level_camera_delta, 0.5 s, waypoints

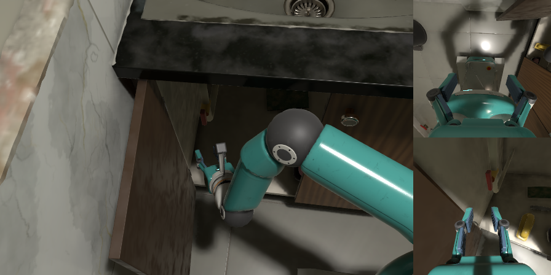R -90 966 429, -32 50 81, 95 17 27, 38. L -40 702 -39, 0 100 0, 15 0 99, 96. Camera 1401, -9 89 44, 100 10 0

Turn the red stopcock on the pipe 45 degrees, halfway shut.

R497513561526518497500 L500500500
